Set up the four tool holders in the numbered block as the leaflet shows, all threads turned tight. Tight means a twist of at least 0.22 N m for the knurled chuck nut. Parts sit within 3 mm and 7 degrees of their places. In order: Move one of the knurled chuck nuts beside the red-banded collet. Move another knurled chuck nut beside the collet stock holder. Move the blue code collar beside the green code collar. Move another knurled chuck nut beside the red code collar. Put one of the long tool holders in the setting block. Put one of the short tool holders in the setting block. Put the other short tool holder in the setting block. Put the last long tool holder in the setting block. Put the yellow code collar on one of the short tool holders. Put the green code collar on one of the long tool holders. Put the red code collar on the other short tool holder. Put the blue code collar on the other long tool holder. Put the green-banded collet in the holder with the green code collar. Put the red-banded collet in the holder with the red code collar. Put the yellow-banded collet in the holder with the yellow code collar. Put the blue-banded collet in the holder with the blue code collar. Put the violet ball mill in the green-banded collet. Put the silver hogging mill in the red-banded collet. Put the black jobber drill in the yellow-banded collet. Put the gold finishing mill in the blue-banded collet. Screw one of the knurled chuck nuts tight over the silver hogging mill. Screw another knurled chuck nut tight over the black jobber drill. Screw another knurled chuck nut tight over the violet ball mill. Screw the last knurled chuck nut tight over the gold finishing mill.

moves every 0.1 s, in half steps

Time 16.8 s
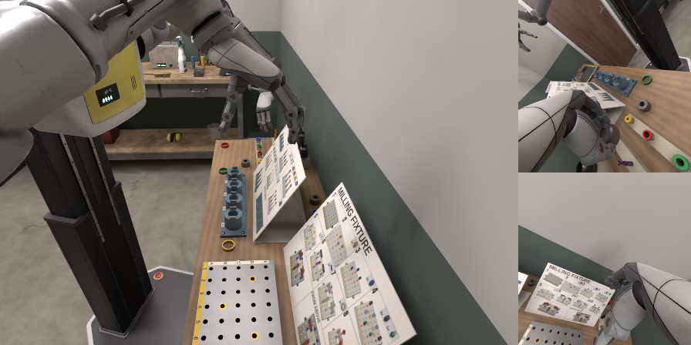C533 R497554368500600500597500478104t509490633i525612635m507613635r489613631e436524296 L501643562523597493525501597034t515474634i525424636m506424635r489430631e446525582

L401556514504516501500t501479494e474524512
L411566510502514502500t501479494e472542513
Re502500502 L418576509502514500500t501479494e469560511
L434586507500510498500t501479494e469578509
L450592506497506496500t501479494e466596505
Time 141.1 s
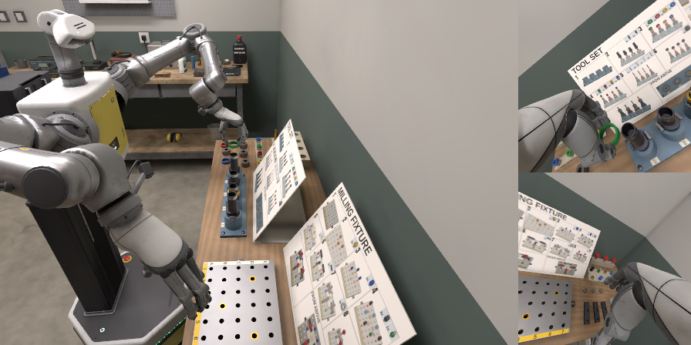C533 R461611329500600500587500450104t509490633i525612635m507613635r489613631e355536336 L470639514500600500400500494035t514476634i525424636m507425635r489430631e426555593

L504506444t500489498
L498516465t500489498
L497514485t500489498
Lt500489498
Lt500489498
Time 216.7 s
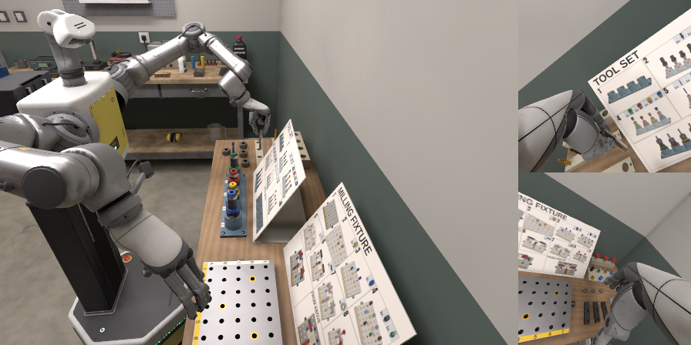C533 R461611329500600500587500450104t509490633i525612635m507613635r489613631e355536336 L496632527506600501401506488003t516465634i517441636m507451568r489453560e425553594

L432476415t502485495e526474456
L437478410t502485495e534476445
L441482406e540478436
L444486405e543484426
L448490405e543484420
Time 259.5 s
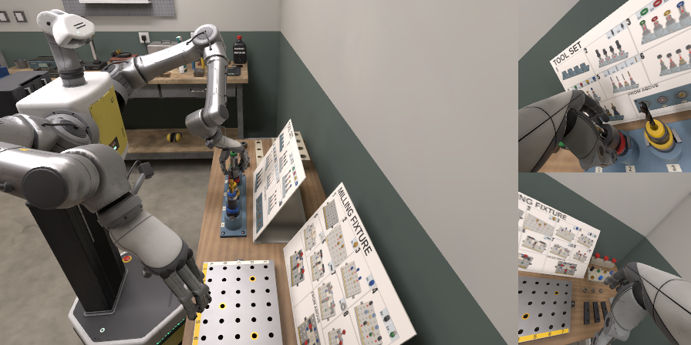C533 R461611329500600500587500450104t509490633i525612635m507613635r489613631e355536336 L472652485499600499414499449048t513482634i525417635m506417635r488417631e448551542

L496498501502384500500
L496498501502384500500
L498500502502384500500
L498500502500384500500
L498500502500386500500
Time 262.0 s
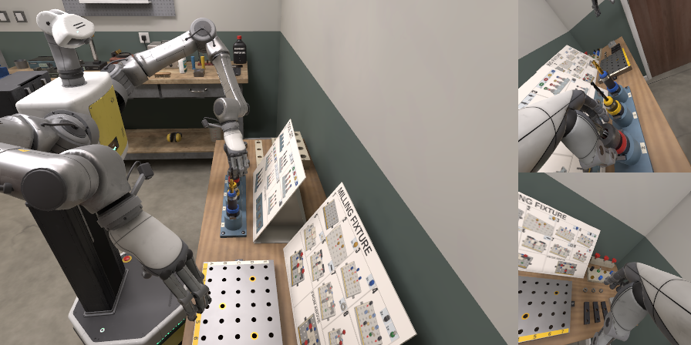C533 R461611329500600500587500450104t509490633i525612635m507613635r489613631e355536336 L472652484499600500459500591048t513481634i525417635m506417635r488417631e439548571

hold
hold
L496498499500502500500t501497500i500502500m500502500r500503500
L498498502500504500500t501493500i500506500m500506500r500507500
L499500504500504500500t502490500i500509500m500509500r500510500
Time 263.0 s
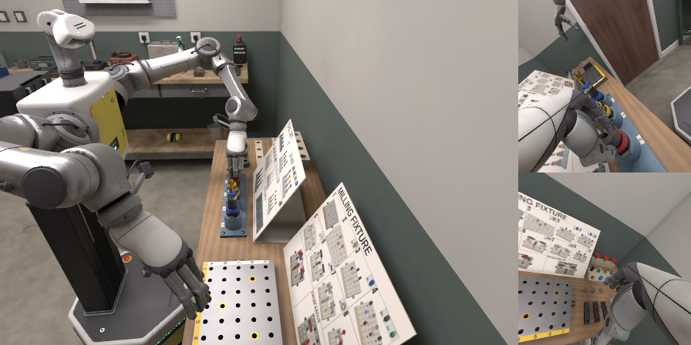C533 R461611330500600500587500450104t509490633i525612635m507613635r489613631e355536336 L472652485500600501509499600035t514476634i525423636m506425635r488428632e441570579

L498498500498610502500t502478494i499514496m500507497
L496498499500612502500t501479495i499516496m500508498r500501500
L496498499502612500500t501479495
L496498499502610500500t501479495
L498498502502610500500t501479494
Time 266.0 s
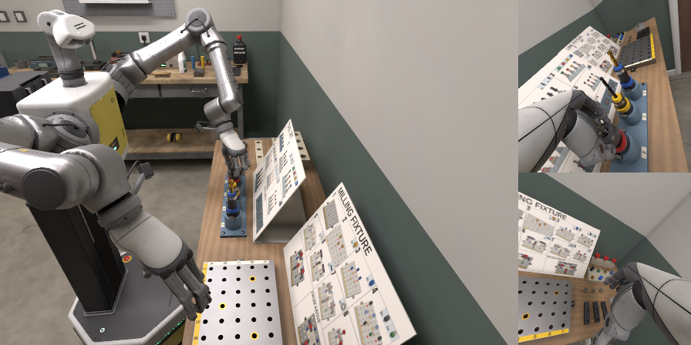C533 R461611329500600500587500450104t509490633i525612635m507613635r489613631e355536336 L472653485500600500432500574033t514475634i525425635m506426635r489429631e438539560

Lt500481496i498512497m500505498
L498498500500498500500t500492499i499505499m500502499
Lt500501500i500499500m500499500
L498498500500498500500r500499500
L498498500500496500500i500499500m500499500r500498500
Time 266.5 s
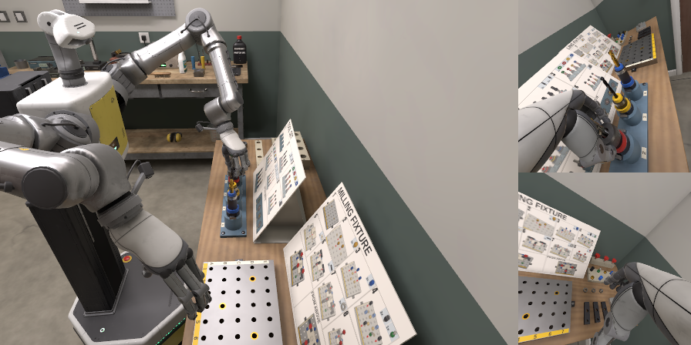C533 R461611329500600500587500450104t509490633i525612635m507613635r489613631e355536336 L472652485500600500431500573037t514478634i525424635m506425635r489429631e439539560

L498498502500490500500t500499500i500499500m500499500
L496500501500480500500t500501500i500497500m500497500r500497500
L496500501500448500500t499504499i500494500m500493500r500493500e516542515
L498500502500412500500t499505499r500490500
L500496500500390498500t500503500e533536449
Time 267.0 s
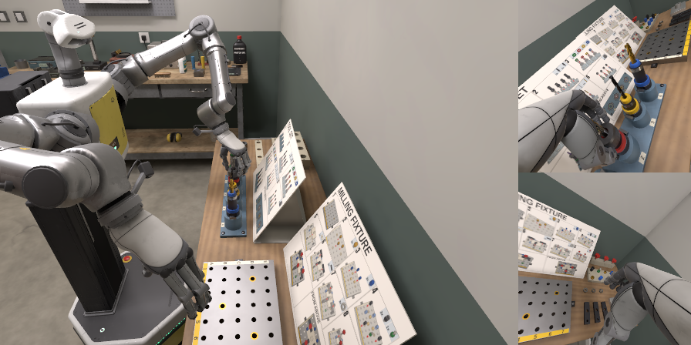C533 R461611330500600500587500450104t509490633i525612635m507613635r489613631e355536336 L472653485498600500410499543047t513481634i525418635m506419635r488421632e441546563

L500498500500384498500t500500501r500495500
L498498498502384498500
L496498499502384498500t500499500e530524400
L496498501502386498500
L497500504502386500500
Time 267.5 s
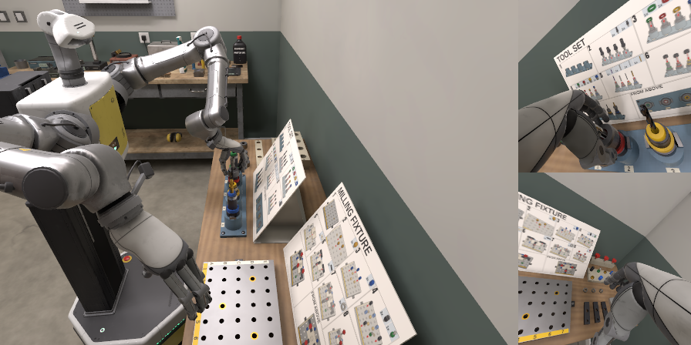C533 R461611329500600500587500450104t509490633i525612635m507613635r489613631e355536336 L472652484500600499417499444048t513481634i525417635m506418635r488416632e449553542

L497500504502384500500
L498500502502384500500
L496500499502386500500
L496500501502386502500e511548473
L497500504500386502500e506528477
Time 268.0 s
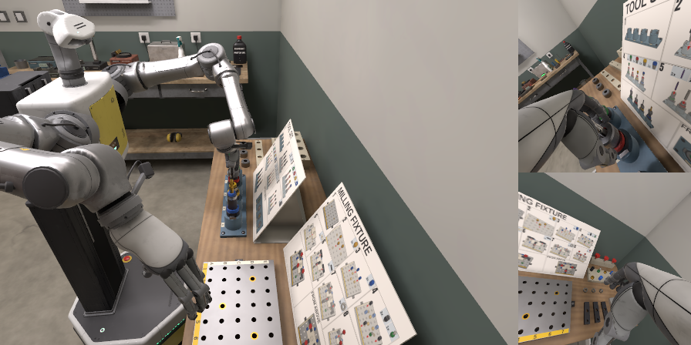C533 R461611329500600500587500450104t509490633i525612635m507613635r489613631e355536336 L472652484500600500497500400048t513482634i525417635m506417635r488416632e453565531

L500500502500386500500
L498498502500384498500
L497500504500384500500
L499500504498386500500
L499500504498386500500e499532565
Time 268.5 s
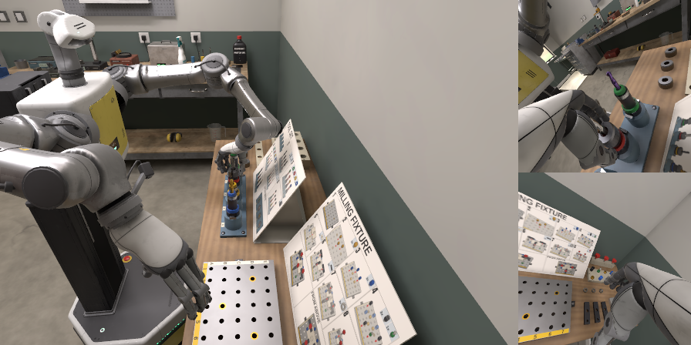C533 R461611329500600500587500450104t509490633i525612635m507613635r489613631e355536336 L472652485500600501585500447048t513482634i525417635m506417635r488416632e454574538

L498500502498386500500
L496500501498384500500
L495500503498384500500
L497498504496386497500
L500498502496384497500
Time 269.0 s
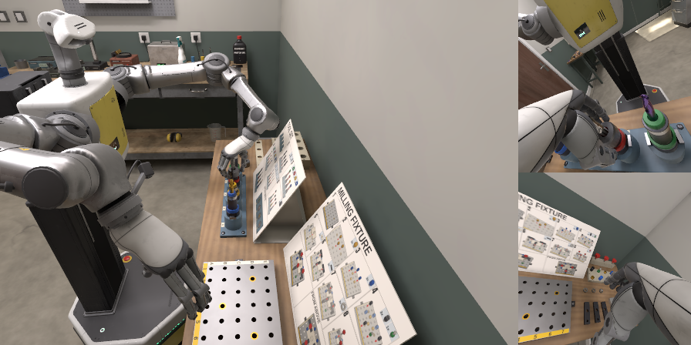C533 R461611329500600500587500450104t509490633i525612635m507613635r489613631e355536336 L472653485500600502584499555048t513482634i525417635m506417635r488416632e450577562

L498498502496384499500
L498498502498384500500
L498496502498386498500
L496496501497386495500
L494496499497388495500e480362464
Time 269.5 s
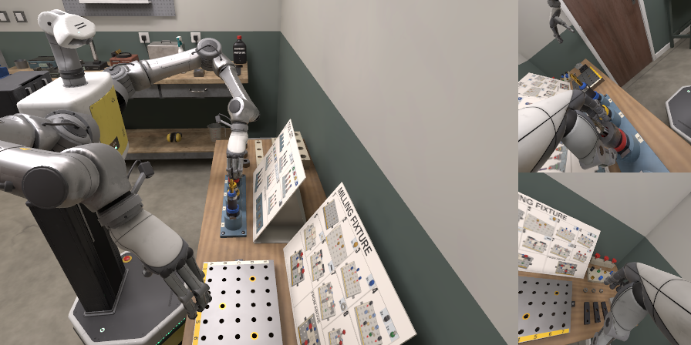C533 R461611330500600500587500450104t509490633i525612635m507613635r489613631e355536336 L472653485499600502495498600048t513482634i525417635m506417635r488416632e440564578

L496494501496422497500
hold
hold
hold
hold
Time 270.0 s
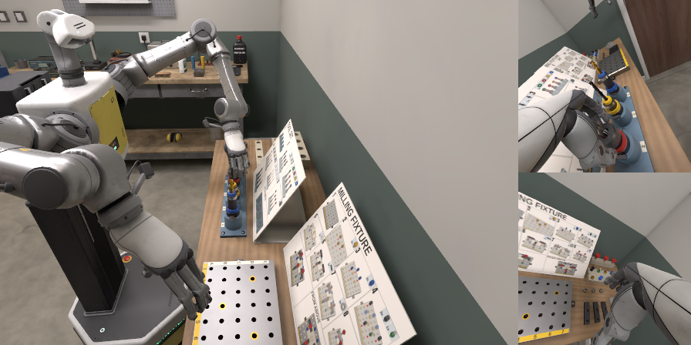C533 R461611330500600500587500450104t509490633i525612635m507613635r489613631e355536336 L472653485500600500461500592048t513482634i525417635m506417635r488416632e439549572

hold
hold
L496498497
L498498500500498500500
L498498502
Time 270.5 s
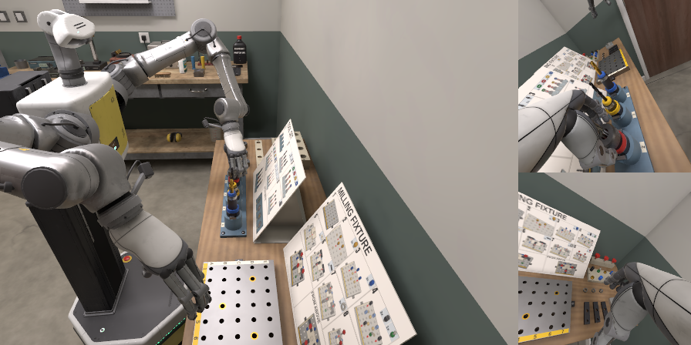C533 R461611329500600500587500450104t509490633i525612635m507613635r489613631e355536336 L472652484500600500461500592048t513482634i525417635m506417635r488416632e439549571

hold
hold
L498498502500502500500t500497500i500503500m500503500r500503500
L498498502500504500500t501494500i500506500m500506500r500507500
Lt501491500i500509500m500509500r500510500
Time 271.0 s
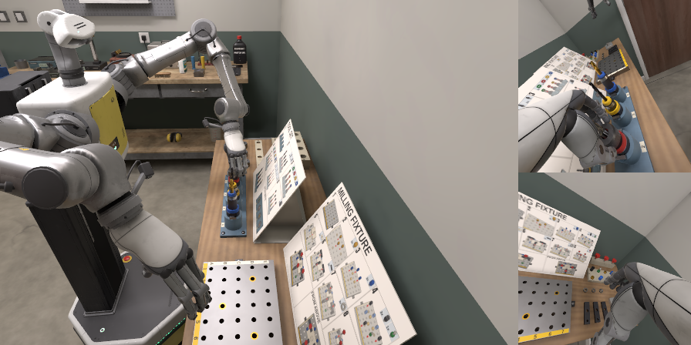C533 R461611329500600500587500450104t509490633i525612635m507613635r489613631e355536336 L472652484500600500462499593041t514479634i525422635m506422635r488421632e439549571

L498498502500510500500t500501500i500505500m500505500r500505500
L498500500500546500500t500502500i500505500m501505500r500505500e506582544
L498500502500584500500t501491498i499503499m500501499r500504500
L499500506498606500500t502481497i499507498m500503499
L499500504498610500500t502474494i499511497m500505498
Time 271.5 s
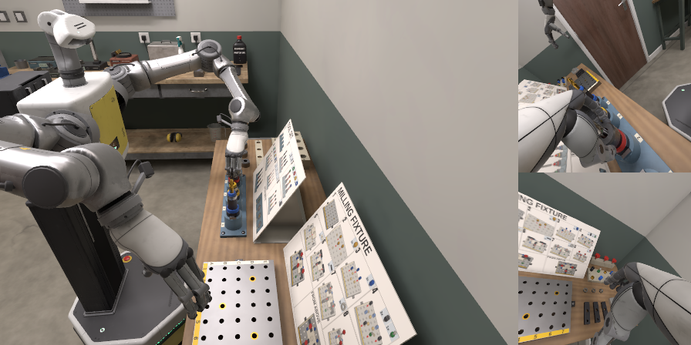C533 R461611330500600500587500450104t509490633i525612635m507613635r489613631e355536336 L472652485500600500522499598034t514476634i525425635m506425635r488429632e441569579

L498498500500610502500t501478495i499513497m500507498
L498498498502610502500t501479494i498515496m500509497r500502500
L498500498500610500500t501479495
L498498500500608500500t501478494
L498498500502608500500t501478494
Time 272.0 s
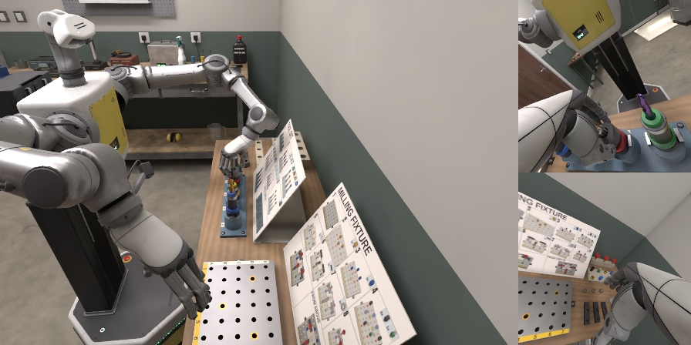C533 R461611330500600500587500450104t509490633i525612635m507613635r489613631e355536336 L472652485500600499593500536034t514475634i525425635m506425635r489431632e450579560

L498498498502610498500t501478494
L498498498502612498500t501479494e519482394
L498498498502610498500t501479495
L498498498502608498500t501479495
L498498500502610498500t501479495
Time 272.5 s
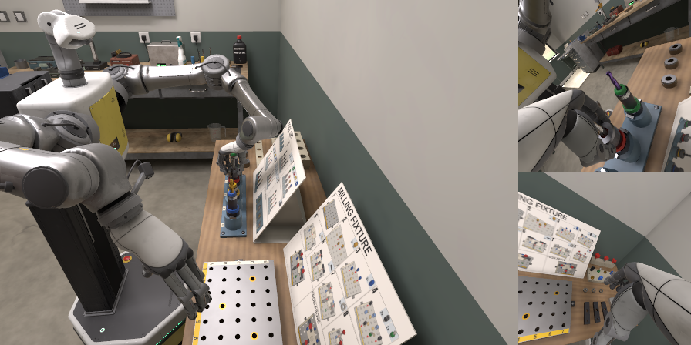C533 R461611329500600500587500450104t509490633i525612635m507613635r489613631e355536336 L472653485499600499581500442034t514475634i525425635m506425635r489431632e454575538

L498498500502610498500t501479494
L498498498503610496500t500479494
L498498498501610496500t500479495e491446468
L498498500500612498500t500479495
L498498500500610498500t500480495m500510497
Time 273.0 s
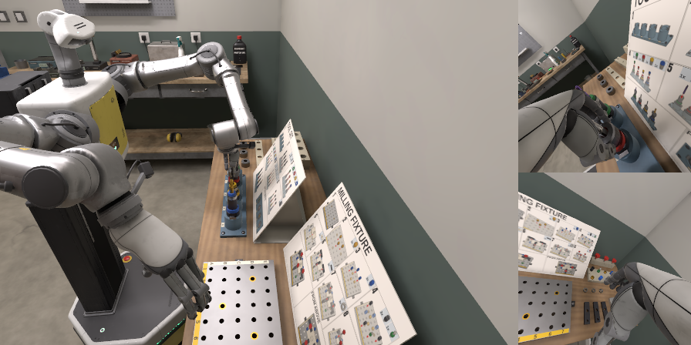C533 R461611329500600500587500450104t509490633i525612635m507613635r489613631e355536336 L472653485499600500495500400033t514475634i525425635m506425635r489431632e452563531

L498498500500610498500t500480495
L498498498500610498500t500480495
L498498500500610500500t500480495
L498498500500610500500t500479495
L498498500498612500500t500479495
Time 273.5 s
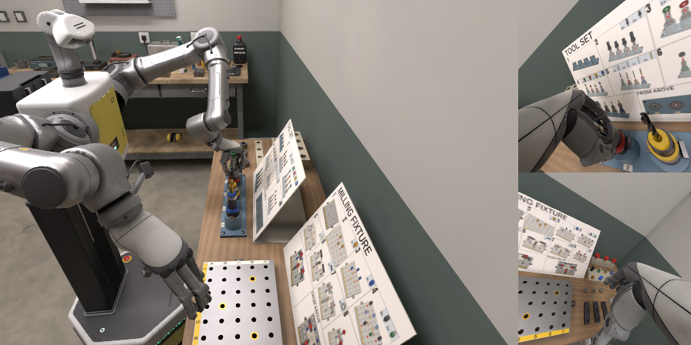C533 R461611329500600500587500450104t509490633i525612635m507613635r489613631e355536336 L472653485499600501414500449034t514475634i525425635m506425635r489431632e449552539

L498498500498610500500t500479494e478472577
L498498500498610500500t500479494
L496498499500608500500t499478494m500508497e471480582
L496498499498608500500t499478494
L496498501498604500500t499478494e471474550
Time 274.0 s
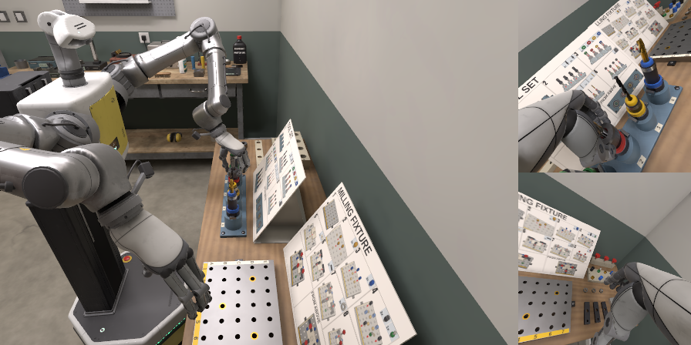C533 R461611329500600500587500450104t509490633i525612635m507613635r489613631e355536336 L472653485500600501410499544034t514476634i525426635m506426635r489431632e442546560

L494500501498598502500t499478495
L496498499498566500500t499478495
L500496500498528500500t499478495
Lt499477494i499513497
Lt499477494m501507498
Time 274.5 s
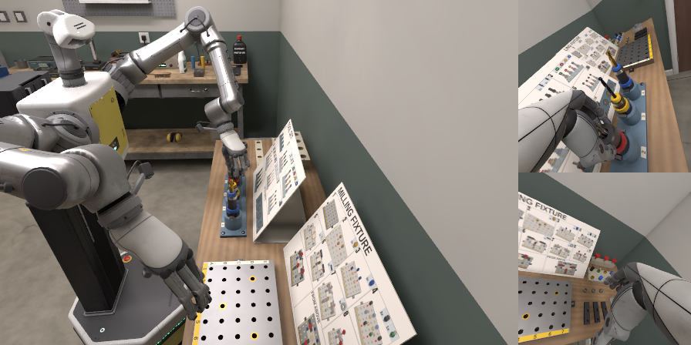C533 R461611329500600500587500450104t509490633i525612635m507613635r489613631e355536336 L472653485500600501434499575034t514476634i525427635m506426635r489431632e438538558

Lt499479495i499511497
Lt499491498i499505498m500503499
L498498500500498500500t500501500i499500500m499500500
Li499499500r500499500
L496498501498498500500m500499500
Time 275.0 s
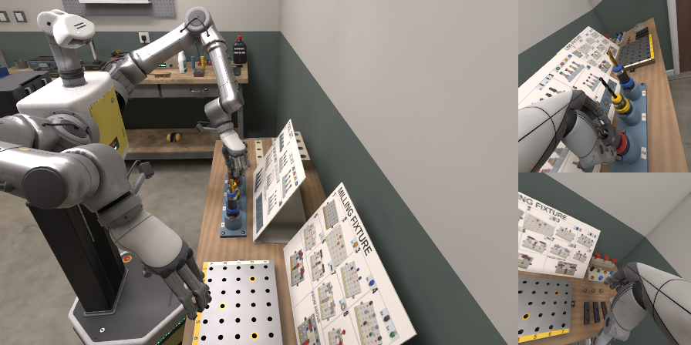C533 R461611329500600500587500450104t509490633i525612635m507613635r489613631e355536336 L472653484499600501433499574037t514479634i525426635m506426635r489431632e439538558

L496498501498492500500t500499500i500499500m500498500r500498500
L498500502500482500500t500501500i500498500m500497500r500497500
L498500502502450500500t499504500i500493500m500494500r500493500e515544521
L498500502502414500500t499505500i500493500m500494500r500490500
L498498500500392498500t500502500r500490500e533542461
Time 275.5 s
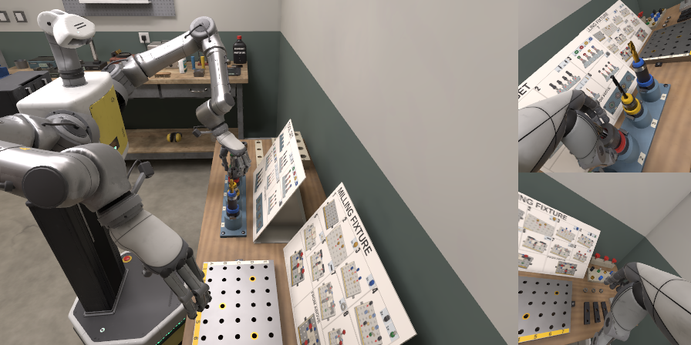C533 R461611330500600500587500450104t509490633i525612635m507613635r489613631e355536336 L472653485498600500407498537048t513483634i525418635m506419635r488421632e441546563

L498496500501386496500m501498500
L498498500501384496500e534520402
L498500500502384498500t500499500
L498498502502384500500
L498498502502384500500
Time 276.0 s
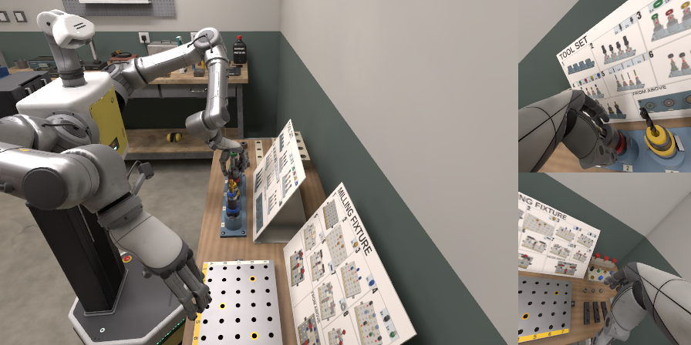C533 R461611329500600500587500450104t509490633i525612635m507613635r489613631e355536336 L472652484500600499421499439048t513482634i525417635m507417635r488417632e449553543

L497500504502384500500
L496500501502384500500
L496500501502384500500
L496500501502384500500e510542465
L498500502500386500500e507528475
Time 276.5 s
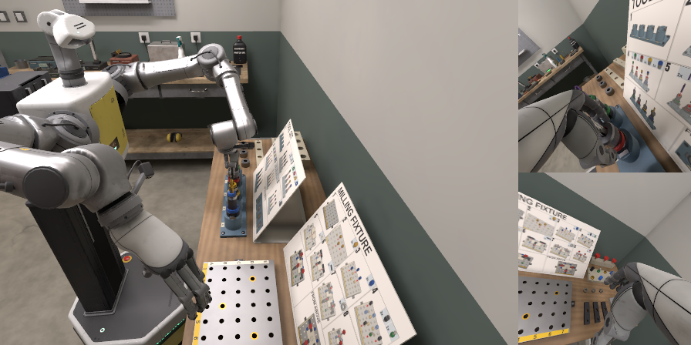C533 R461611329500600500587500450104t509490633i525612635m507613635r489613631e355536336 L471653484500600500513500401048t513482634i525417635m507417635r488417632e453565531

L498498502500386500500
L498500502500386500500
L497500504498386500500
L500500502498386500500e501536549
L500500502498386500500
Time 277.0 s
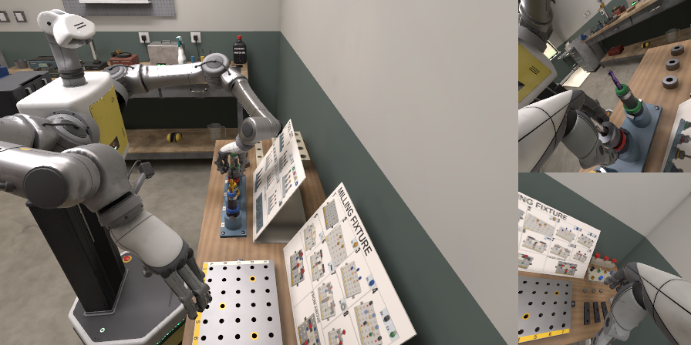C533 R461611330500600500587500450104t509490633i525612635m507613635r489613631e355536336 L472653484500600500592500461048t513482634i525417635m507417635r488417632e454574537

L498500502498384500500
L497498504498384500500
L497500504498384500500
L498498502498384500500
L498498502496386499500e466492602
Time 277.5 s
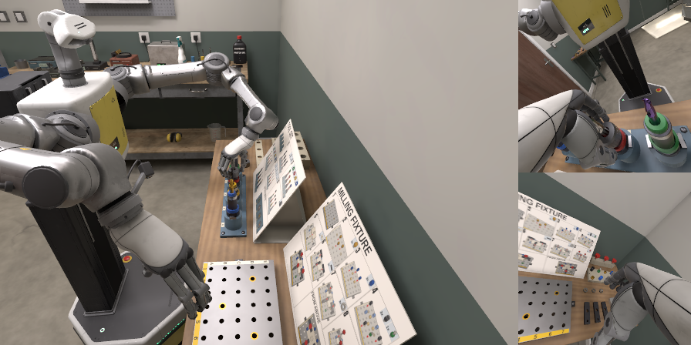C533 R461611330500600500587500450104t509490633i525612635m507613635r489613631e355536336 L472653484500600502580499560048t513482634i525417635m507417635r488417632e450578560

L498498502496386497500
L497498504498386498500
L498496502496384497500
L498498502496384497500
L496496499496386497500
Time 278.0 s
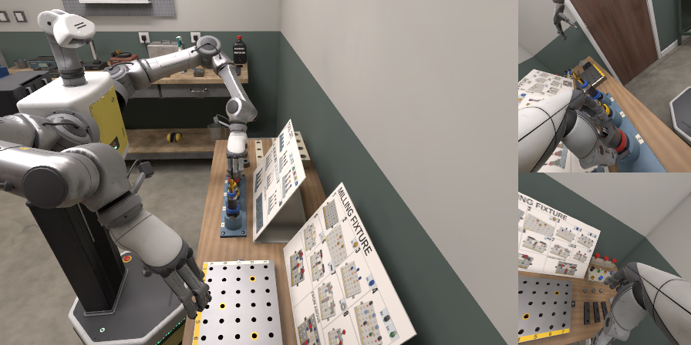C533 R461611330500600500587500450104t509490633i525612635m507613635r489613631e355536336 L472653485499600502500498600048t513482634i525417635m507417635r488417632e441565578

L496494499496418497500
L496494501498464498500
L497498504
hold
hold
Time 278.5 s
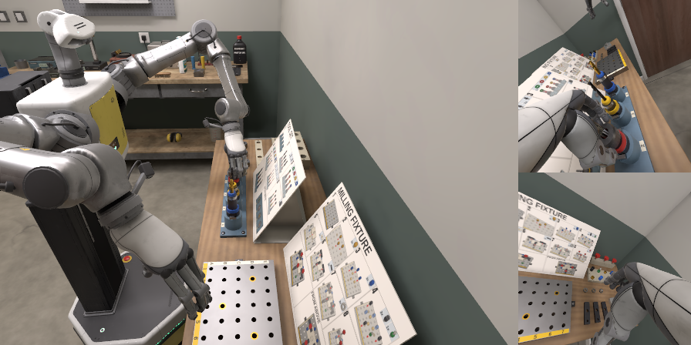C533 R462611330500600500587500450104t509490633i525612635m507613635r489613631e355536336 L472653485499600501463499593048t513482634i525417635m507417635r488417632e439550572

hold
Lt501497500i500503500m500502500r500503500
L498498500500502500500t501493500i500506500m500506500r500506500
L498498502498504500500t502490500i500509500m500509500
L498498502498510500500t500500499i500505500m500505500r500506500
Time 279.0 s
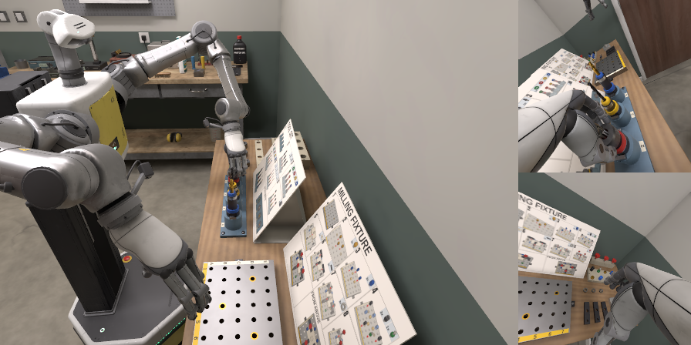C533 R461611329500600500587500450104t509490633i525612635m507613635r489613631e355536336 L471653484500600500466500594037t514478635i525425636m507424635r488422632e439551573

L498500502500546500500t500501499i500505500m500505500r500506500
L500500500502584500500t501493499i500503500m500501500r500506500e515622539
L501500504500604500500t502483497i499506498m500503499
L499500504498610500500t502475495i499511497m500505498
L498500502498612502500t502476494i498513496m500506497
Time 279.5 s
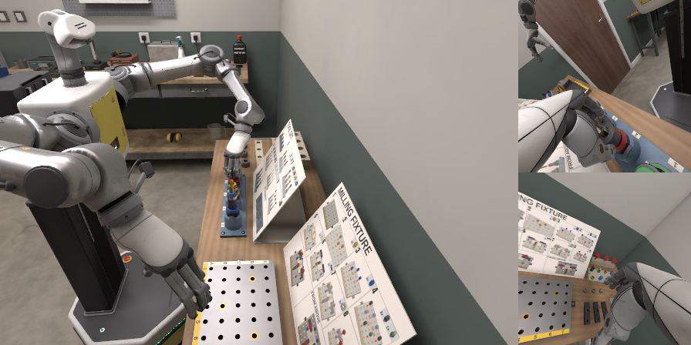C533 R461611330500600500587500450104t509490633i525612635m507613635r489613631e355536336 L472653485500600501533499594034t514475634i525425636m507425635r489429632e443574577

L496498499500612502500t502478495i498515496m500508498r500501500
L496498499502610500500t501478495i498516496
L498498500502610500500t501478495r500501500
L498498500502610500500t501478494e529496393
L498498500502610500500t501478494m499508497
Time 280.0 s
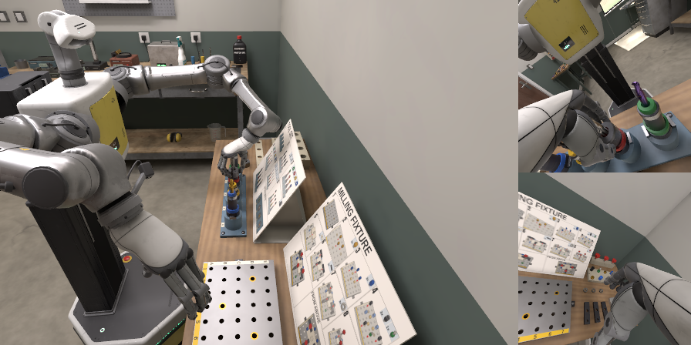C533 R461611329500600500587500450104t509490633i525612635m507613635r489613631e355536336 L472653484500600499599500514034t514475634i525425636m507425636r489430632e452579554

L498498502502612498500t501479495
L498498502502610498500t501479495
L500498500502610498500t501479494m500508497
L500498500502612500500t501479494
L500498500502612498500t500479494e498458445
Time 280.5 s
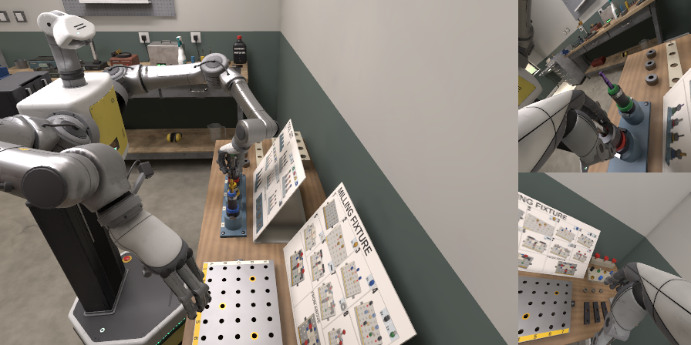C533 R461611329500600500587500450104t509490633i525612635m507613635r489613631e355536337 L471653484499600499566500425034t515474634i525424636m506425635r489430632e454573535

L500498500502610498500t500479494
L500498500500610498500t500480495
L500498500500610498500t500480495
L502498500500612498500t500480495i499517495
L502498500500610498500t500479494e486448510
